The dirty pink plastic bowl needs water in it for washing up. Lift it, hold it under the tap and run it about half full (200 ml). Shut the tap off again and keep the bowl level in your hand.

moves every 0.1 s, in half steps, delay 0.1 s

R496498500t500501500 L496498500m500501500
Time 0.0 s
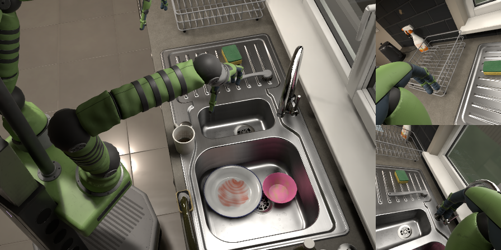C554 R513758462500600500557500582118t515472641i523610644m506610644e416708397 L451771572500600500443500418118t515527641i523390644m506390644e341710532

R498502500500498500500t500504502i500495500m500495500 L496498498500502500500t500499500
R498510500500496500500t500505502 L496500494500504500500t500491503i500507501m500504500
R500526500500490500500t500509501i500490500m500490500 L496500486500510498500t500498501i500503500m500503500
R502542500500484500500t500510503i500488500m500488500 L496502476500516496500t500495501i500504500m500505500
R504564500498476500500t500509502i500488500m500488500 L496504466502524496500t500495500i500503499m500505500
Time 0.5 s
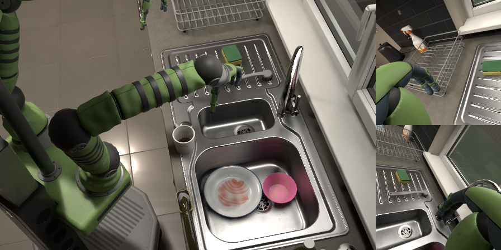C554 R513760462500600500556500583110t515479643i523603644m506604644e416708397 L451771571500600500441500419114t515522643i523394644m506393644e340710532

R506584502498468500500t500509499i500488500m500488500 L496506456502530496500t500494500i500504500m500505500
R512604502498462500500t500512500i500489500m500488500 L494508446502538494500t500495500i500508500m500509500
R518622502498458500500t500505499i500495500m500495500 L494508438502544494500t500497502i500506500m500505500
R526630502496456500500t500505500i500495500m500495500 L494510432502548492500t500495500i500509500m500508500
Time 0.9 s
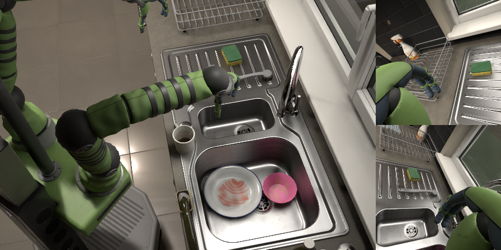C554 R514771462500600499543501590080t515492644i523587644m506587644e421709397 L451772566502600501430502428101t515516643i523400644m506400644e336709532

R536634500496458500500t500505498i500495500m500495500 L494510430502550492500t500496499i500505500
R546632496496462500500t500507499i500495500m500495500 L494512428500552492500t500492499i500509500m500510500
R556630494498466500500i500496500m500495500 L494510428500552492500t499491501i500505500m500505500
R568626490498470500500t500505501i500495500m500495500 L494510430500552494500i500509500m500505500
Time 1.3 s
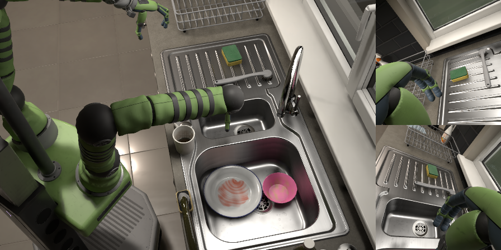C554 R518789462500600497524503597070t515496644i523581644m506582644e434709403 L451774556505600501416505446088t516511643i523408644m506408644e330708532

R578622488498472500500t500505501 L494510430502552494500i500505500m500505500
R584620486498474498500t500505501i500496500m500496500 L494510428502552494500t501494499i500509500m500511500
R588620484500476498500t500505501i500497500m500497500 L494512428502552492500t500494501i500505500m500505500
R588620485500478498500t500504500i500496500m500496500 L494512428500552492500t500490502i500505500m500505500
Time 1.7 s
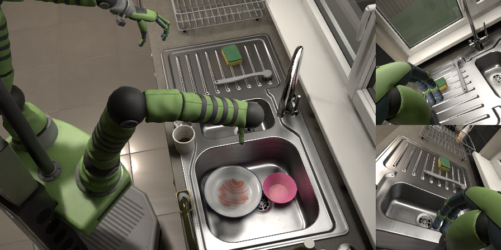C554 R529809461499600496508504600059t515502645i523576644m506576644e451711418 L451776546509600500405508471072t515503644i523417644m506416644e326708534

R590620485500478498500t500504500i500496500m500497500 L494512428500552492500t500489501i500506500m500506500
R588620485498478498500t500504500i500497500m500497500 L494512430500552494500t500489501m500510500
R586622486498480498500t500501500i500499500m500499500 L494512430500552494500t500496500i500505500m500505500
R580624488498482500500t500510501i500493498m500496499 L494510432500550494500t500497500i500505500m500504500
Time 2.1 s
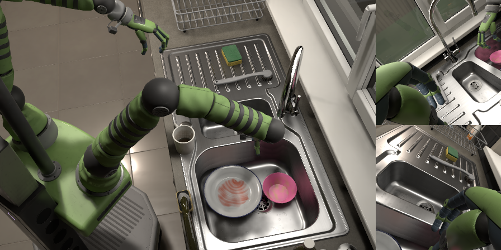C554 R545829459500600496494504600047t515509646i523571644m506571644e471722432 L450778533513599498401513502049t515490646i523426644m506427644e324709538

R574626492500484500500t499503500i500498500m500498500 L494508438500546492500t500495500i500503499
R566624494500488500500t500506501i500496500m500498500 L494506446500540494500t500487501i499507498m500505499
R558618498500490498500t500499500i500502501 L496506454500534494500t500497501i500503500m500502500
R546604498 L496506464500526496500t500504500i500500501m500499500
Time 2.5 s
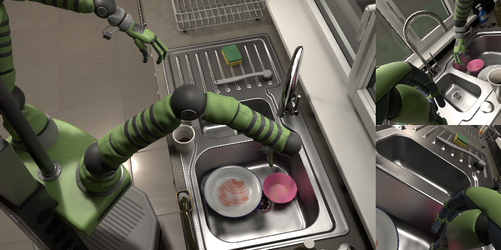C554 R557849457500600495485505599038t515514647i523567643m506568644e488738438 L450780523515599495405516526036t515483647i523432643m506432644e325712543

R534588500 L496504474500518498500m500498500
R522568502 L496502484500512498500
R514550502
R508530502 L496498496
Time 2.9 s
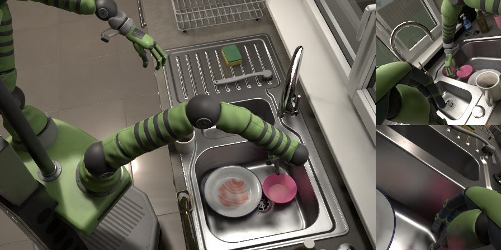C554 R564864457500600495483505598039t515514647i523568644m506568643e497751440 L450781518516598493409517538040t515486647i523432644m506431643e326714546

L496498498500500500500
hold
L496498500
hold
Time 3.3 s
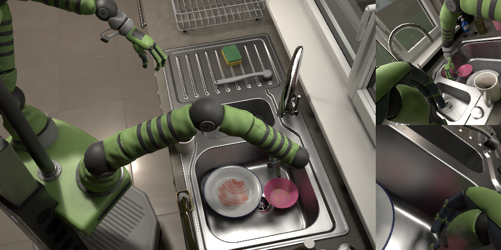C554 R565868457501600495483505598039t515514647i523568644m506568643e498754440 L450781518516598493409518539040t515487647i523432644m506431643e326714547

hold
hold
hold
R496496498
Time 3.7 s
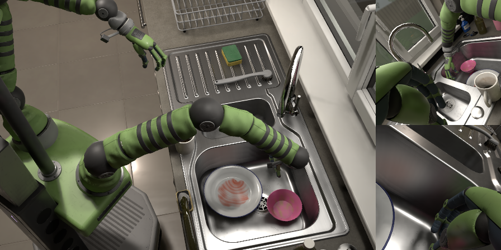C554 R565868458501600495483505598039t515514647i523568644m506568643e498754440 L450781518516598493409517539040t515487647i523432644m506431643e326714547

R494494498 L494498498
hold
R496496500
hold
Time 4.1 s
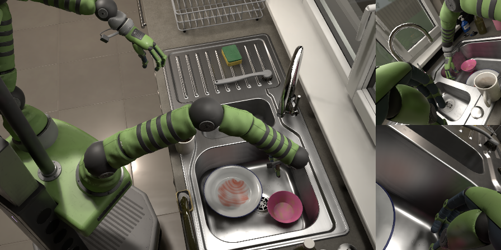C554 R565868457501600495483505598039t515514647i523568644m506568643e498753440 L450781518516598493409517539040t515487647i523432644m506431643e326714547

L496498500
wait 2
R498496492
R500496480
R504498456
R510498430
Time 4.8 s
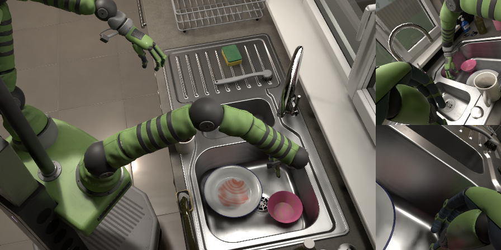C554 R565868457501600495483505598039t515514647i523568644m506568643e498754440 L450781518516598493409517538040t515487647i523432644m506431643e326714547

R515500410
R517500398e514526462
R515500406
R510498424
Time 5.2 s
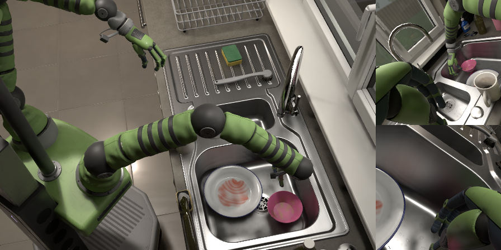C554 R567868445501600495483505598039t515514647i523568644m506568643e500756435 L450781518516598493409517539040t515487647i523432644m506431643e326714547

R506498450
hold
hold
hold
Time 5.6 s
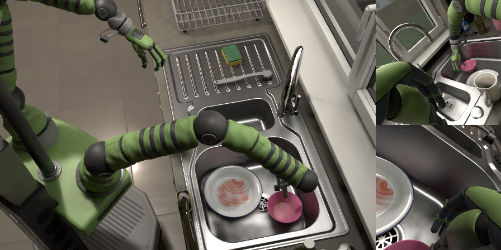C554 R569868436501600495483505598039t515514647i523568644m506568643e501758431 L450781518516598493409517538040t515487647i523432644m506431643e326714547

hold
R494502500t500502500i500498500m500498500
R490508502t500505500i500496499
R488522504t500501500i500498500
R486536504t500504501i500497500m500499500
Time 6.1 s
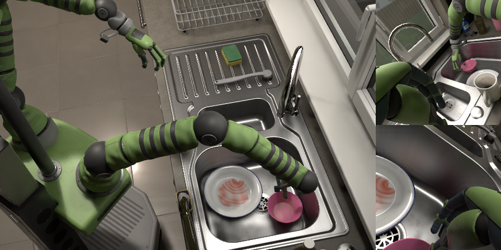C554 R569869435501600495483505598036t515516647i523566644m506567643e501759431 L450781518516598493409517539040t515487647i523432644m506431643e326714547

R488546502t500516501i499490498m500494499
R492550500t500501500i500499500m501500500
R494542498t500509499i499495498m500496499
R496532500t500493499i501504501m500501501
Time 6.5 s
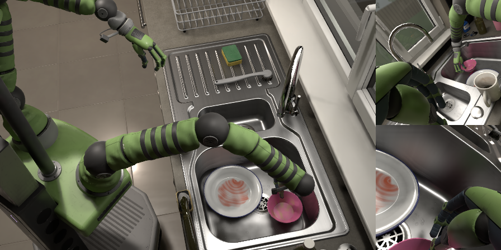C554 R567875436501600495483505598021t515526648i522560642m506563643e502761431 L450781518516598493409517539040t515487647i523432644m506431643e326714547

R498518500
R498508500m500501501
hold
hold
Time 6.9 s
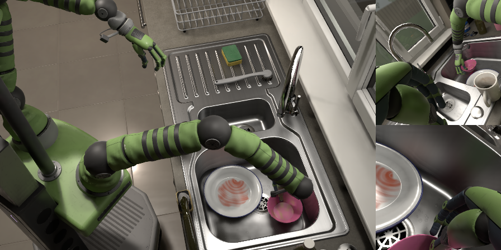C554 R567880436501600495483505598028t515520647i523563643m506564644e503764431 L450781518516598493409517538040t515487647i523432644m506431643e326714547

Rt500499500
hold
Rt500503500i500498501m500497500
Rt500505500i500496501m500495500
Ri500495500m500495500
Rt500504500i500493500m500495500
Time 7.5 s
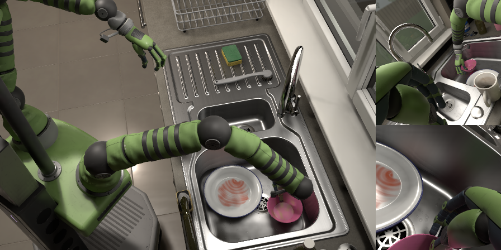C554 R567880435501600495483505598025t515521647i523561644m506561644e503764431 L450781518516598493409517538040t515487647i523432644m506431643e326714547

Rt500504500i500494500m500495500
Rt500504500i500494500m500495500
Rt500504500i500494500m500494500
Rt500504500i500494500m500494500
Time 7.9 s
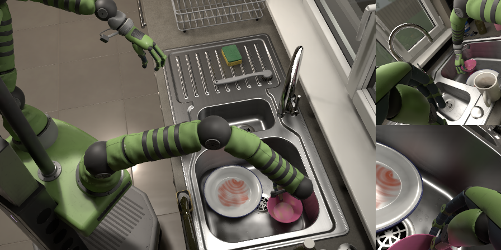C554 R567880435501600495483505598013t515526647i523554644m506554644e503764431 L450781518516598493409517538040t515487647i523432644m506431643e326714547

Rt500503499i500494499m500494499
Rt500503499i500495499m500494499
Rt500504500m500496500
Ri499497499m500500499
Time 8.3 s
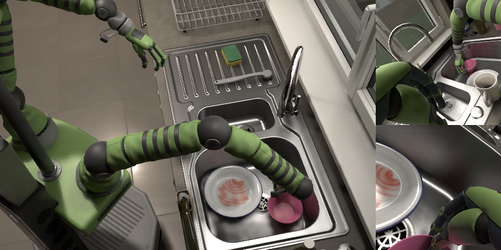C554 R567880435501600495483505598003t515529646i524547644m506548644e503764431 L450781518516598493409517538040t515487647i523432644m506431643e326714547

Rt500510500i498494497m500499498
Rt501516499i497490495m500496497
Rt501516498i497490495
Rt502516498i497489495m499494497
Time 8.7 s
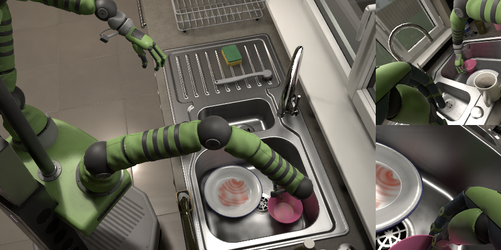C554 R567880435501600495483505598000t515532647i524546644m506547643e503764431 L450781518516598493409517538040t515487647i523432644m506431643e326714547

hold
hold
R496490500
R496480500
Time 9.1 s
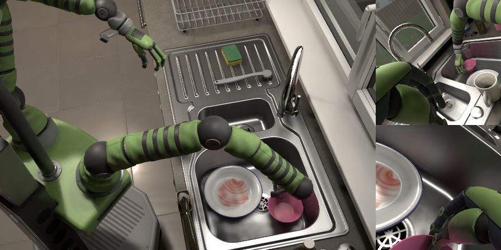C554 R567880435501600495483505598000t515533646i524545644m506547643e503764431 L450781518516598493409517538040t515487647i523432644m506431643e326714547

R494464500
R490448498
R482430500500502500500e476448506
R472414502500504500500
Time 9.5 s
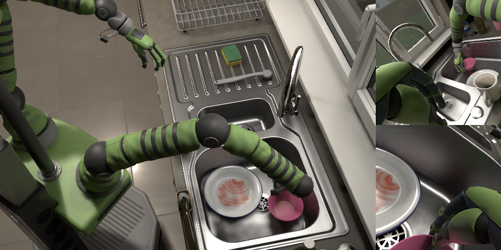C554 R566875435501600495483505598000t515533646i524545644m506547643e502761430 L450781518516598493409517539040t515487647i523432644m506431643e326714547

R462398504500508500500
R448386504500512500500
R434380508500516500500
R422376512500520500500
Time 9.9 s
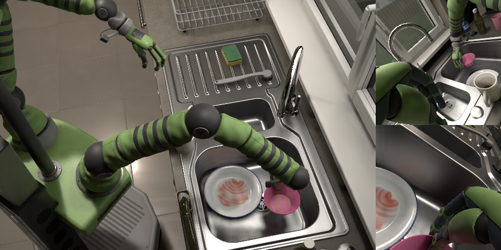C554 R562862436501600495486505599000t515533646i524545644m506547643e496749431 L450781518516598493409517539040t515487647i523432644m506431643e326714547

R412378514500522502500
R406378513500524502500
R402380515502526502500
R402382515502526500500
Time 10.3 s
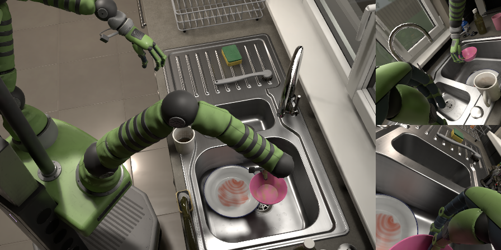C554 R548842438500600495499505600000t515533646i524545644m506547643e480730428 L450781518516598493409517539040t515487647i523432644m506431643e326714547

R402386521502526500500 L500500496500498496500
R406392529500526500500 L502504494498498494500
R410404543500526502500 L508510486498494486500
R416416560500526502500 L514514480496492480500
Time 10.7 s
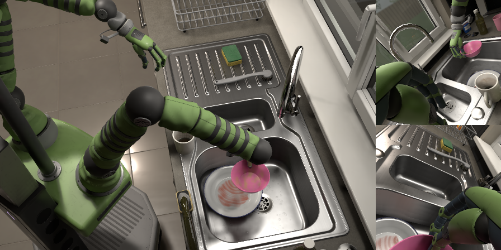C554 R534825441500600495513505599000t515533646i524545644m506547643e459715420 L450781517518598493409519538040t515487647i523432644m506431643e326714546

R424430580500526500500 L522522470494488472500
R429444598500524500500 L528528464492484466500
R435456616500524500500 L534534456492482460500
R439468630502524500500 L536538450490480456500
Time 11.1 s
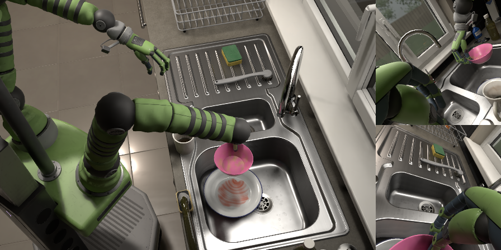C554 R522814453499600495526505596000t515533646i524545644m506547643e442709410 L455785513532595491411533531040t515487647i523432644m506431643e326713546

R441474638502524500500 L538538448490478454500
R443478642502524500500 L538540448490478452500
R443478642502524500500 L540540450490478452500
R445478640502524500500 L540542450490478452500
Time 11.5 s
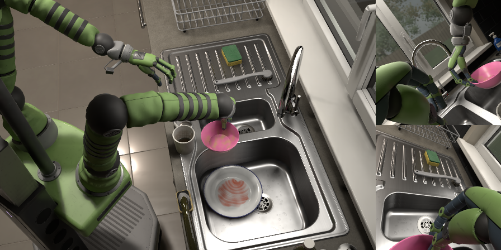C554 R514811474498600495538505592000t515533646i524545644m506547643e437708408 L463790505554584491418554519040t515487647i523432644m506431643e331711539

R447480634502524500500 L540542452490478454500
R451482624502522500500 L538540454492478456500
R457484606502520500500 L532534460494480462500
R464486588502516500500 L526528466494484468500
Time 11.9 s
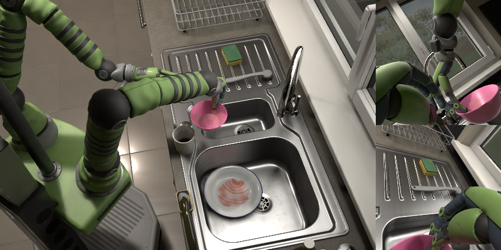C554 R506808494498600496549505587000t515533646i524545644m506547643e438708412 L471796498573568495432573508040t515487647i523432644m506431643e346714537

R474488564502512500500 L518520474496488476500
R480490544 L512512482496492482500
R488494526500504500500 L506506490
L502502494
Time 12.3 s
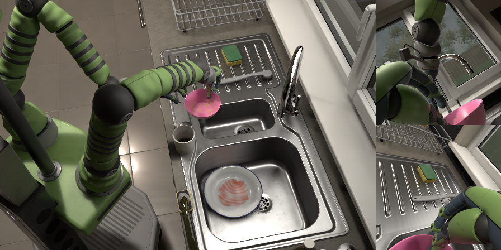C554 R503807505497600497554504584000t515533646i524545644m506547643e441708416 L474799494581558498442581502040t515487647i523432644m506431643e359719535

hold
hold
hold
L500504500t500498500i500502500m500502500
Rt503516499 L504512500t500496500i500503499m500501500
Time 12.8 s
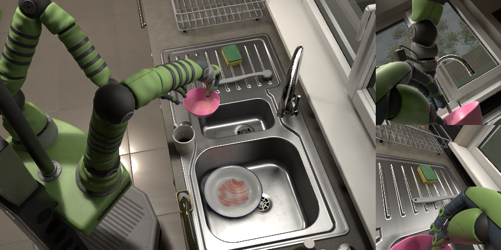C554 R502807506497600496554504584000t515533646i524545644m506547643e441708416 L475799494582557498443582501040t515487647i523432644m506431643e361720535

L514526498t501485501i499509498m500504499
L520538496t500497500i500503500m500504500
L526548496500500502500t500492500i500505499m500504499
L526550496t499505499i501498501m500501501
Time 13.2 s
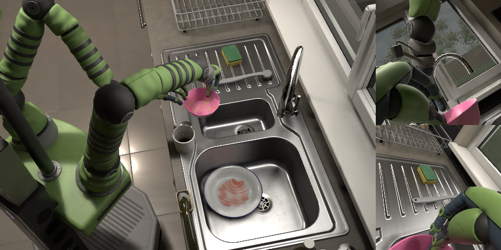C554 R502807506497600496554504584000t515533646i524545644m506547643e441708416 L477802494582557498443582501025t515477647i522439643m506435643e365722535

L522542496
L516532496
L508518496498500500500t500502500
hold
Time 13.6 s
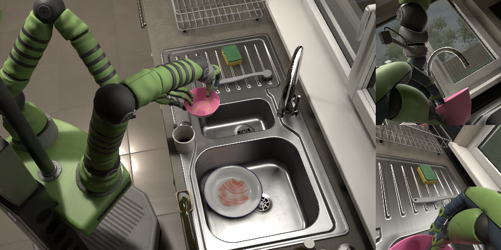C554 R502807506497600496554504584000t515533646i524545644m506547643e441708416 L481809493581558498442581501030t514481647i523437643m506436644e371727535

hold
hold
L498498500
Ri496488495m500494498
Lt500497500i500502500m500503500
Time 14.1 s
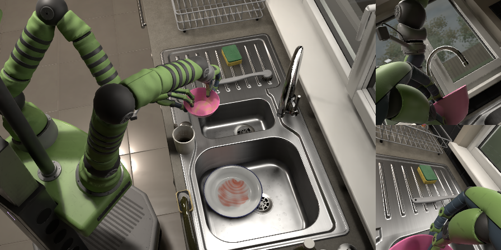C554 R502807506497600496554504584000t515533646i524545644m506547643e441708416 L482811493581558498442581500031t514482647i523437644m506436644e373728536

Lt500495500i500504500m500505500
Lt500495500i500504500m500505500
Lt500495500i500504500m500505500
Lt500495500i500504500m500505500
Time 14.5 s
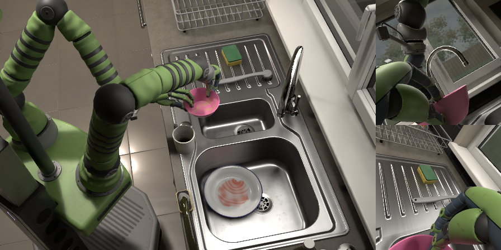C554 R502807506497600496554504584000t515532646i523545644m506546644e441708416 L482811493581558498442581500021t515477647i523441644m506441644e373728536

Lt500495500i500505500m500505500
Lt500496500i500505500m500505500
Lt500496500i500505500m500505500
Lt500496499i500505500m500505500
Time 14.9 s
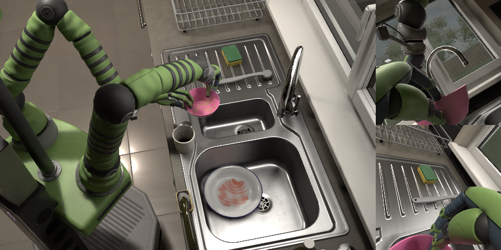C554 R502807506497600496554504584000t515532646i523545644m506546644e441708416 L482811493581558498442581500011t515472647i523446644m506447644e373728536

Li500505500m500505500
Lt500502500i500505500m500505500
Lt500499500i500501500m500501499
Lt501491500i499503498m500502498
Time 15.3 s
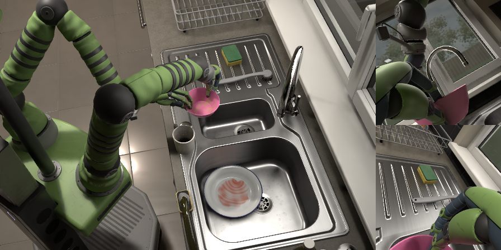C554 R502807506497600496554505584000t515532646i523545644m506546644e441708416 L482811493581558498442581500004t515471646i523452644m506453645e373728536

Lt501482499i498506497m500503498
Lt501479498i498510495m500506497
Li498510495
Lm500507496
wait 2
Rt502508499i499494497m500497498
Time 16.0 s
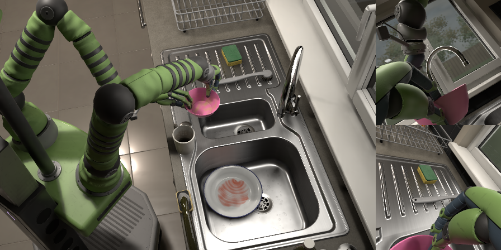C554 R502807506497600496554505584000t515532646i523545644m506546644e441708416 L482811493581558498442581500000t515467646i523452643m507452644e373728536

Rt500499500i500499500m500499500
Ri500501500m500501500
Rt500499501i499502500m500502500
Rt500499501i499502500m500503500
Rt500498501i500503500m500503500
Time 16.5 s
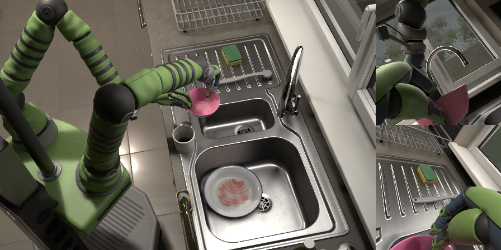C554 R502807506497600496554505584002t514530646i523547645m506548644e441708416 L482811493581558498442581500000t515467646i523452643m507452644e373728536

Rt500491500i500511500m500509500
Rt501490499i500511499m500510499
hold
Rt500499500m500503500
